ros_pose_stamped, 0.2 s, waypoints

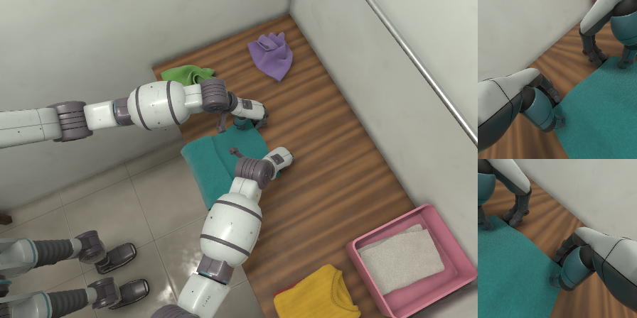R 823 4 21, 0 0 -100, 98 18 0, 34, tips 21 30 153, 29 85 155, 6 85 155. L 819 186 21, -1 0 -100, -98 22 1, 35, tips 21 -30 153, 29 -86 155, 6 -85 155. Base. Camera 562 -269 1148, 14 30 -94, 90 -43 0
right_pose: {position: {x: 0.8231, y: 0.0039, z: 0.0209}, orientation: {x: -0.640, y: -0.769, z: 0.002, w: 0.000}}
right_gripper: {position: 0.0342}
right_thumb: {thumb_x: 0.0211, thumb_y: 0.0305, thumb_z: 0.1531}
right_index: {index_x: 0.0294, index_y: 0.0850, index_z: 0.1548}
right_middle: {middle_x: 0.0060, middle_y: 0.0850, middle_z: 0.1550}
left_pose: {position: {x: 0.8194, y: 0.1864, z: 0.0211}, orientation: {x: 0.626, y: -0.780, z: -0.003, w: 0.002}}
left_gripper: {position: 0.0348}
left_thumb: {thumb_x: 0.0214, thumb_y: -0.0303, thumb_z: 0.1528}
left_index: {index_x: 0.0294, index_y: -0.0861, index_z: 0.1545}
left_middle: {middle_x: 0.0056, middle_y: -0.0850, middle_z: 0.1545}
base: {forward: 0.0000, left: 0.0000, turn_left: 0.000}

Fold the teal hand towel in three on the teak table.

right_pose: {position: {x: 0.8221, y: 0.0028, z: 0.0190}, orientation: {x: -0.640, y: -0.769, z: 0.001, w: -0.001}}
right_gripper: {position: 0.0253}
right_thumb: {thumb_x: 0.0218, thumb_y: 0.0341, thumb_z: 0.1532}
right_index: {index_x: 0.0294, index_y: 0.0790, index_z: 0.1548}
right_middle: {middle_x: 0.0060, middle_y: 0.0790, middle_z: 0.1550}
left_pose: {position: {x: 0.8177, y: 0.1872, z: 0.0181}, orientation: {x: 0.626, y: -0.780, z: -0.002, w: 0.001}}
left_gripper: {position: 0.0267}
left_thumb: {thumb_x: 0.0215, thumb_y: -0.0341, thumb_z: 0.1529}
left_index: {index_x: 0.0294, index_y: -0.0811, index_z: 0.1545}
left_middle: {middle_x: 0.0056, middle_y: -0.0800, middle_z: 0.1545}
base: {forward: -0.0001, left: 0.0000, turn_left: 0.000}
